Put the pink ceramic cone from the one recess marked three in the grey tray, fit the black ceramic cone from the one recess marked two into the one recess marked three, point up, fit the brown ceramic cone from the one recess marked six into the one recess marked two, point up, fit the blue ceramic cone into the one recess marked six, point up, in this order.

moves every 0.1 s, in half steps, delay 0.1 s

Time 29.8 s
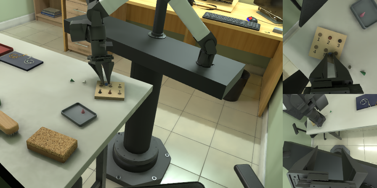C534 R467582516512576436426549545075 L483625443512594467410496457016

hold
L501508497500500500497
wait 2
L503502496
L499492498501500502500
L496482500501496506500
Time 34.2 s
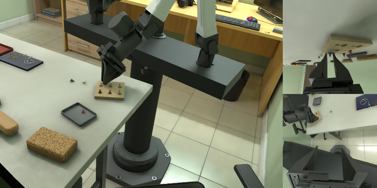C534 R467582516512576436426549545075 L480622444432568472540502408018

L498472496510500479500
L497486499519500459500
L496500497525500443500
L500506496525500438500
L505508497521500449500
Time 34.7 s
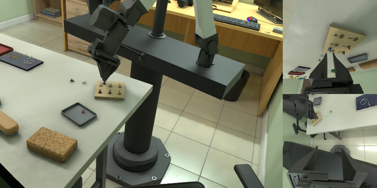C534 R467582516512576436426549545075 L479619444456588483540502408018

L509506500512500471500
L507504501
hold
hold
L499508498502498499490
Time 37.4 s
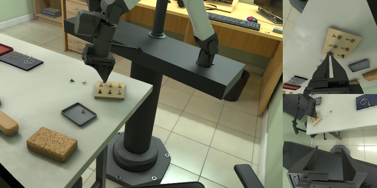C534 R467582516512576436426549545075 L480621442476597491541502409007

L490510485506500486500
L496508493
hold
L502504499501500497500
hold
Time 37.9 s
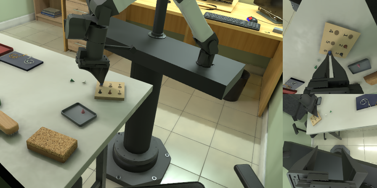C534 R467582516512576436426549545075 L478622441482598494541502409007

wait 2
L502508499
L503514501499502498500
L501516502
L502512499
L500510500
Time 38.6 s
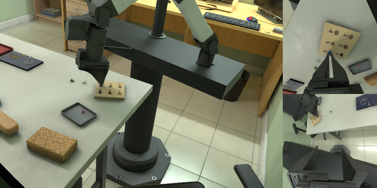C534 R467582516512576436426549545075 L478623441482598493540501408007

L499510498
L499510498
L498510501
hold
hold
L500506500
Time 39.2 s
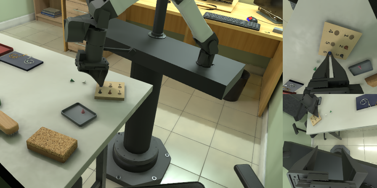C534 R467582516512576436426549545075 L478624440482598493540501409007

hold
L501506502
hold
hold
L500506500502502499523
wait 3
L503490501499500503500
L503464501495498507500
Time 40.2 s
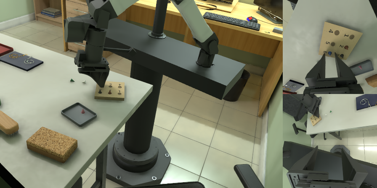C534 R467582516512576436426549545075 L478624440482598494540502408030

L508440507488500522500
L516428510481500539500
L524428517478500549500
L529436517478500554500
L532448515479500551500
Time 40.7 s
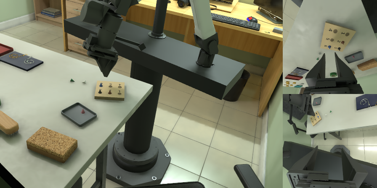C534 R467582516512576436426549545075 L481611442460590483540501408030

L536456518478500549500
L530466514483500538500
L518482509
hold
hold
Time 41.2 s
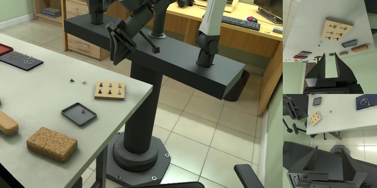C534 R467582516512576436426549545075 L487601445432568471540501408030

hold
hold
hold
hold
hold
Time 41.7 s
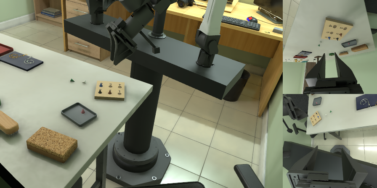C534 R467582516512576436426549545075 L487601445433568471540501408030

hold
hold
hold
hold
hold
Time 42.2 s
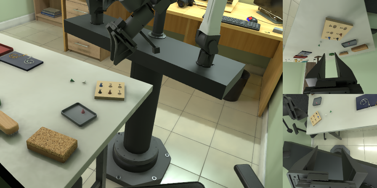C534 R467582516512576436426549545075 L487601445433568471540501408030

done
